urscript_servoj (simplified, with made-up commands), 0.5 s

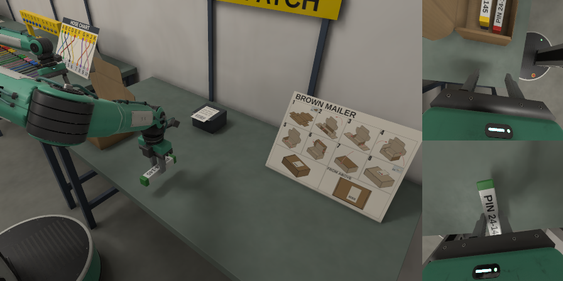R joints 78 77 -111 103 78 -59 23, 467 -492 76, 1 0 -100, 14 -99 0, 29. L joints 61 59 -84 120 78 -63 -30, 457 191 139, 0 -35 -94, -100 -1 0, 60. Torso joints 725. Base. Camera 34 -1159 758, 58 56 -59, 68 -73 -1
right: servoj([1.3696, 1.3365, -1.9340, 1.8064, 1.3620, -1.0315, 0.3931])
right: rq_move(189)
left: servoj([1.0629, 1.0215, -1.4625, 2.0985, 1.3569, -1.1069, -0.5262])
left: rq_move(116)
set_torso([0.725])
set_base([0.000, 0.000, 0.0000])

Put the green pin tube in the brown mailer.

right: servoj([1.4851, 1.3104, -1.9152, 1.9804, 1.3628, -1.1830, -0.0655])
right: rq_move(207)
left: servoj([1.0613, 1.0208, -1.4633, 2.0957, 1.3561, -1.1053, -0.5280])
set_torso([0.726])
set_base([0.000, 0.000, -0.0001])
